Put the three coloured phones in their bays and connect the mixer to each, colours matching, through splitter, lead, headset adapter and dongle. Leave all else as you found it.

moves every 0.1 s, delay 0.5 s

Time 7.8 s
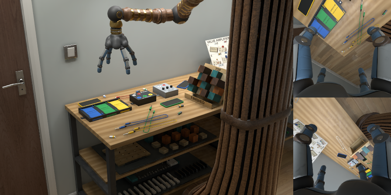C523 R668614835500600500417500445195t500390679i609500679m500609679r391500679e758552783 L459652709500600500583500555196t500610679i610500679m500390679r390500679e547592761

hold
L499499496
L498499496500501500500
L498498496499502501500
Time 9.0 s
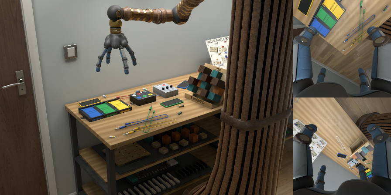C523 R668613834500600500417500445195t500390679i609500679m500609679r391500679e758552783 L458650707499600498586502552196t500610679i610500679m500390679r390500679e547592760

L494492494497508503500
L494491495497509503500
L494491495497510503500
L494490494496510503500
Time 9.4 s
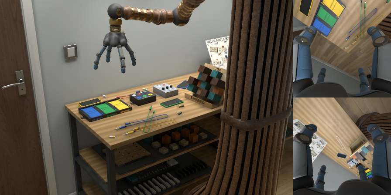C523 R668613834500600500417500445195t500390679i609500679m500609679r391500679e758552783 L456648705495600496590506544196t500610679i610500679m500390679r390500679e548595759

L494489495496511503500e503512492
L493488496496512503500e502513491
L493489496495512503500e503512492
L493488496495513503500e503512492
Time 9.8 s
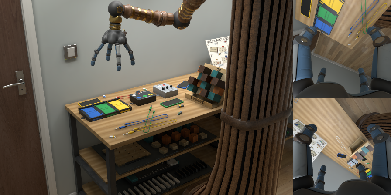C523 R668613834500600500417500445195t500390679i609500679m500609679r391500679e758552783 L454644704491599493594511532196t500610679i610500679m500390679r390500679e549599757

L494486497495514503500e503512491
L494486497494515503500e504512490
L495486499493515503500e505513490
L495486500493516503500e505514489
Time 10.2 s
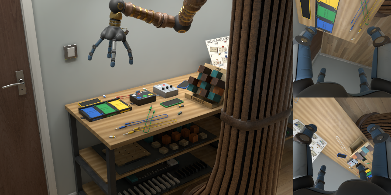C523 R668613834500600500417500445195t500390679i609500679m500609679r391500679e758552783 L451639702484598489598517514196t500610679i610500679m500390679r390500679e549604753

L495485500493516503500e504514488
L496485500492517503500e504514487
L496485502491518502500e504514487
L497484503491518502500e503514486
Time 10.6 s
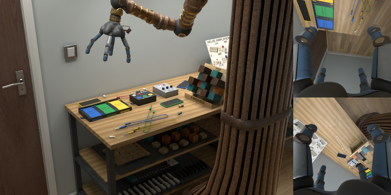C523 R668613834500600500417500445195t500390679i609500679m500609679r391500679e758552783 L448633701477596484597522491196t500610679i610500679m500390679r390500679e550609749

L498484504490519502500e504515485
L499485505490520502500e505515485
L500485507489520502500e505515484
L501485508488520502500e505516483
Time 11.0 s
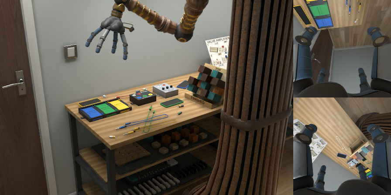C523 R668613834500600500417500445195t500390679i609500679m500609679r391500679e758552783 L446627702468593480590523464196t500610679i610500679m500390679r390500679e552615744

L503486509488521502500e504515482
L504487509487522501500e504515481
L505487510486522501500e503514480
L506488512486522501500e503514479
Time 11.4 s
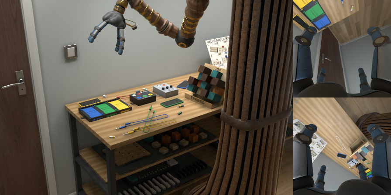C523 R668613834500600500417500445195t500390679i609500679m500609679r391500679e758552783 L445619705459588477574518435196t500610679i610500679m500390679r390500679e553622737

L508489514485523501500e503514478
L510490516484524501500e503514477
L512492519484524500500e503514476
L514494522484524500500e503514476
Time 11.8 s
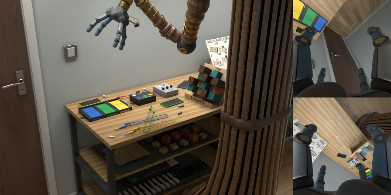C523 R668613834500600500417500445195t500390679i609500679m500609679r391500679e758552783 L446613709448582475548504412196t500610679i610500679m500390679r390500679e555629729

L516497526485525501500e503513474
L518500531486524501500e503513474
L521505537490522501500e502511475
L523510543495519501500e501510477
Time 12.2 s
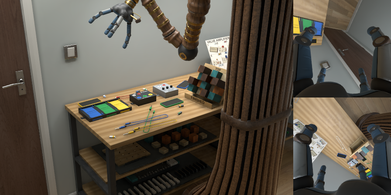C523 R668613834500600500417500445195t500390679i609500679m500609679r391500679e758552783 L449607716438575477514481403196t500610679i610500679m500390679r390500679e556635719

L523514546502515500500e500508480
L522517546509509498500e498505485
L518517541514504497500e496503489
L512515533517499495500e495502493
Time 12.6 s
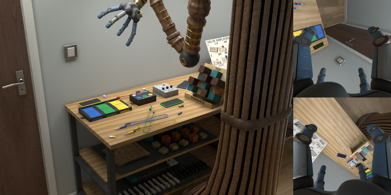C523 R668613834500600500417500445195t500390679i609500679m500609679r391500679e758552783 L457605729429569484479458412196t500610679i610500679m500390679r390500679e557641707

L507512525519496493500e493501496
L503510519519494493500e492501496
L500508514520492492500e491501496
L497506511520491491500e490500497
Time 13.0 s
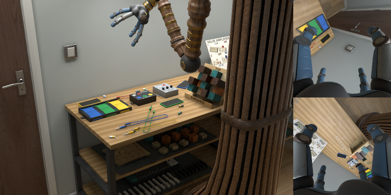C523 R668613834500600500417500445195t500390679i609500679m500609679r391500679e758552783 L467611750427568500460458419196t500610679i610500679m500390679r390500679e557645698

L495504508519490491500e490500497
L495503506519490490500e490500497
L495502505518490490500e491500496
L496502505518490490500e491500496
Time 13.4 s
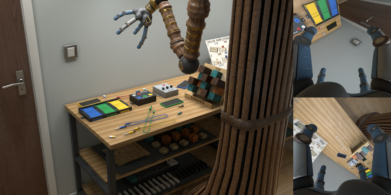C523 R668613834500600500417500445195t500390679i609500679m500609679r391500679e758552783 L472617763432572514462482409196t500610679i610500679m500390679r390500679e554646695

L497503504517489489500e491501495
L497502503517489488500e491500495
L497501502516490488500
L498502502516490487500e492501494
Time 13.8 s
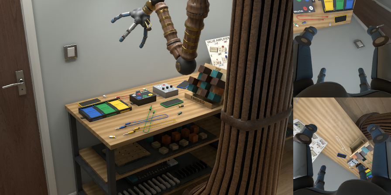C523 R668613834500600500417500445195t500390679i609500679m500609679r391500679e758552783 L471620769439575526477514404196t500610679i610500679m500390679r390500679e550646693

L500502502516489487500e490501492
L500501501515489486500
L501500501515489485500e492500494
L501500501514489485500
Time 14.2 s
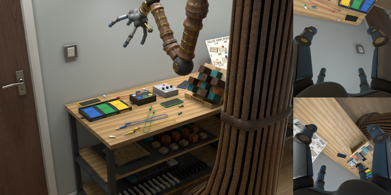C523 R668613834500600500417500445195t500390679i609500679m500609679r391500679e758552783 L470621772447577536498541409196t500610679i610500679m500390679r390500679e546646691

L502500500513489484500e493500492
L503500500513489483500
L502499498513489483500e493501491
L504499499513489483500
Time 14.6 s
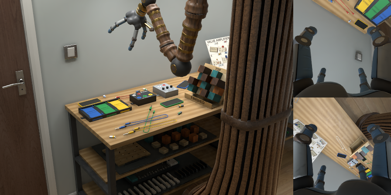C523 R668613834500600500417500445195t500390679i609500679m500609679r391500679e758553783 L470622774456577545523559422196t500610679i610500679m500390679r390500679e543646688

L504498498512489482500e494501491
L506498498511490481500e493500491
L505498496510489481500e495500491
L506497496510489481500e496500492
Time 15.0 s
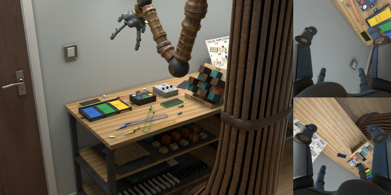C523 R668613834500600500417500445195t500390679i609500679m500609679r391500679e758552783 L472623775466577554551564442196t500610679i610500679m500390679r390500679e541646685

L507496496510490480500e497500492
L507496495509490480500e497500492
L507495495508490479500e497500492
L507494495508491479500e497500493
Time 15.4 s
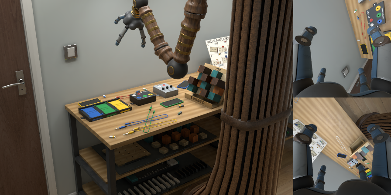C523 R668613834500600500417500445195t500390679i609500679m500609679r391500679e758553783 L474622776476574563576554464196t500610679i610500679m500390679r390500679e538647680

L507494495507491479500e497500492
L508493494507491478500e498501492
L508492493506492478500e499501492
L509492493506492478500e499501493
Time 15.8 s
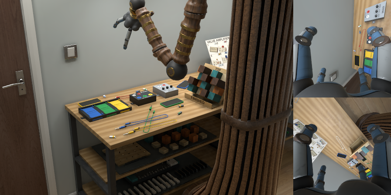C523 R668613834500600500417500445195t500390679i609500679m500609679r391500679e758552783 L478620775487571570594531486196t500610679i610500679m500390679r390500679e537647676

L508491492505492478500e499501492
L509491492505493478500e498500493
L508489492504493478500e498500493
L507489492503494479500e496499493
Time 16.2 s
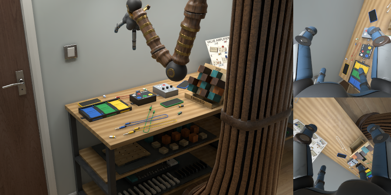C523 R668613834500600500417500445195t500390679i609500679m500609679r391500679e758553783 L482617773499565576600499503196t500610679i610500679m500390679r390500679e537647673

L506488492502495480500e493498493
L503487492501495481500e488498492
L500487492498495485500e480496490
L497489493495496490500e472493489
